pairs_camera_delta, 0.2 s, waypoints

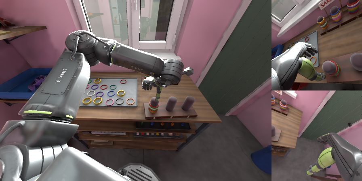R 520 2 225, 0 73 68, 39 -63 67, 96, tips 15 -12 123, 21 106 124, 4 106 125, -13 107 122, -28 104 102. L 96 14 501, 0 74 68, 30 65 -70, 74, tips 15 -2 125, 21 -91 125, 4 -91 125, -12 -91 121, -28 -92 108. Base. Head 23 43. Camera 510, 0 -73 -68

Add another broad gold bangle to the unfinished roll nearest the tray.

R: position x=+0 y=+0 z=+0 | L: position x=-38 y=-30 z=+8 rotation rx=-0.1 ry=+0.0 rz=+0.1 grip=+1 thumb thumb_x=+0 thumb_y=+0 thumb_z=+0 index index_x=+0 index_y=+0 index_z=+0 middle middle_x=+0 middle_y=+0 middle_z=+0 ring ring_x=+0 ring_y=+0 ring_z=+0 little little_x=+0 little_y=+1 little_z=+1 | base forward=+0 left=+0 turn_left=+0.0
